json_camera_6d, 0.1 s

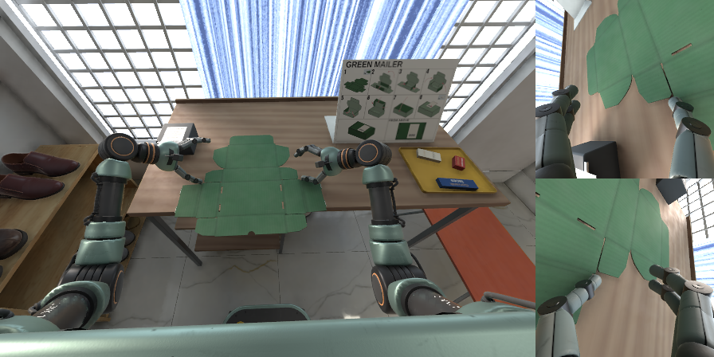R 121 -43 690, -66 8 75, -22 -97 -9, 66, tips 0 -42 146, 12 42 147, -12 42 147. L -227 -60 677, 63 6 78, -18 98 7, 126, tips 0 72 146, 12 -72 147, -12 -72 147. Base. Head -2 52. Camera 1340, 0 -61 -79
{"right": {"position": [0.121, -0.043, 0.690], "rotation": [-0.717, 0.226, -0.660, -0.222, -0.971, -0.091], "gripper": 0.066, "thumb": [0.000, -0.042, 0.146], "index": [0.012, 0.042, 0.147], "middle": [-0.012, 0.042, 0.147]}, "left": {"position": [-0.227, -0.060, 0.677], "rotation": [0.756, 0.188, -0.627, -0.182, 0.981, 0.074], "gripper": 0.126, "thumb": [0.000, 0.072, 0.146], "index": [0.012, -0.072, 0.147], "middle": [-0.012, -0.072, 0.147]}, "base": [0.000, 0.000, 0.000], "head": [-0.035, 0.907]}

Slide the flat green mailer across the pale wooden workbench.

{"right": {"position": [0.123, -0.026, 0.684], "rotation": [-0.714, 0.223, -0.663, -0.226, -0.971, -0.083], "gripper": 0.079, "thumb": [0.000, -0.055, 0.145], "index": [0.012, 0.042, 0.147], "middle": [-0.012, 0.042, 0.147]}, "left": {"position": [-0.227, -0.047, 0.673], "rotation": [0.753, 0.190, -0.630, -0.184, 0.980, 0.076], "gripper": 0.126, "thumb": [0.000, 0.082, 0.141], "index": [0.012, -0.072, 0.147], "middle": [-0.012, -0.072, 0.147]}, "base": [0.000, 0.000, 0.000], "head": [-0.035, 0.909]}
